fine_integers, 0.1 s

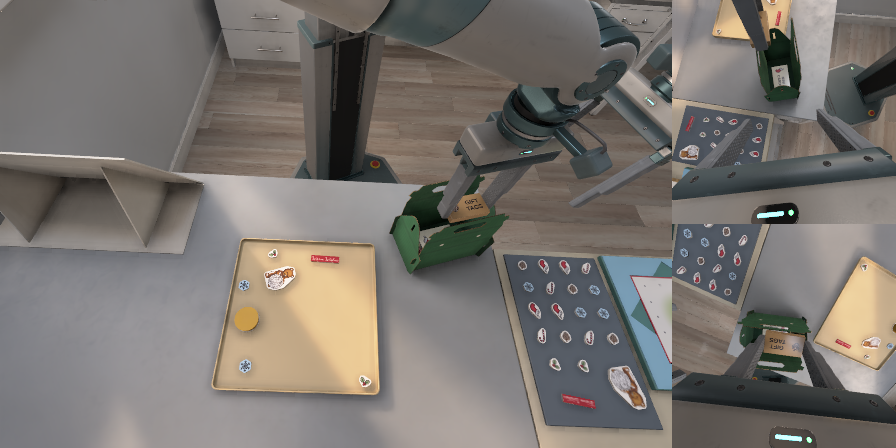R 565 -101 213, 0 -1 -100, -18 -98 1, 69. L 575 96 212, -7 -42 -91, -99 17 0, 119. Base. Camera 726 -437 644, -43 24 -87, 42 91 4
56514,-10148,21290,31213,-2825,6,6936,57500,9619,21209,17896,-21291,3963,11948,0,0,0

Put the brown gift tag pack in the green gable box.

55457,-7313,21104,31347,-2540,-22,6633,57507,9638,21222,17904,-21297,3955,11948,3,-11,3
